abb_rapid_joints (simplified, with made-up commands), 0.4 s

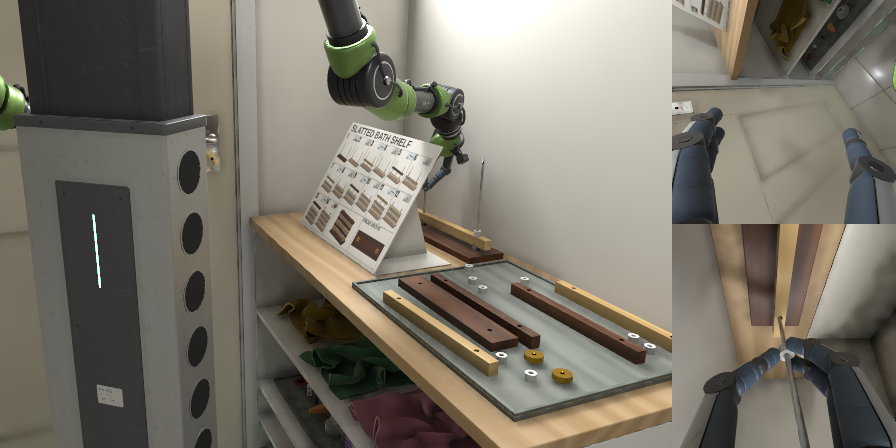R joints 20 23 63 8 -48 -158, 659 -359 127, 14 36 -92, -80 59 11, 5, tips 0 -12 145, 12 10 146, -12 11 147. L joints -9 -48 111 0 -53 -1, 237 193 66, 75 -13 -64, -63 11 -77, 126, tips 0 75 145, 12 -74 147, -12 -74 147. Torso joints 790. Base. Camera -930 -583 475, 92 27 -28, 29 -96 2
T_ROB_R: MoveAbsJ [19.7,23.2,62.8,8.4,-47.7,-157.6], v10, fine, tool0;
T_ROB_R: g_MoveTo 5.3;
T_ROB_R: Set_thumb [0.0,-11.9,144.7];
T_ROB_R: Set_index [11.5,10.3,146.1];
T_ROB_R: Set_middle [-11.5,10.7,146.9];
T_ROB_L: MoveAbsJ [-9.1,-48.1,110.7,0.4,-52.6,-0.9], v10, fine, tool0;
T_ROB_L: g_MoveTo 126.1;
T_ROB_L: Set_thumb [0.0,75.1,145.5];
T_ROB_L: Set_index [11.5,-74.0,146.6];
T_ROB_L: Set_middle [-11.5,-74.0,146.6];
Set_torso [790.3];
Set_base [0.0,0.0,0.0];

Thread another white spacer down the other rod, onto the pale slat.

T_ROB_R: MoveAbsJ [19.7,26.3,48.0,10.3,-36.0,-160.3], v150, fine, tool0;
T_ROB_R: g_MoveTo 0.0;
T_ROB_R: Set_thumb [0.0,-4.3,141.7];
T_ROB_R: Set_index [11.5,3.5,143.5];
T_ROB_R: Set_middle [-11.5,3.8,144.0];
T_ROB_L: MoveAbsJ [-9.3,-48.1,110.8,0.3,-52.6,-0.7], v10, fine, tool0;
T_ROB_L: Set_thumb [0.0,75.2,145.4];
T_ROB_L: Set_index [11.5,-74.1,146.5];
T_ROB_L: Set_middle [-11.5,-74.1,146.5];
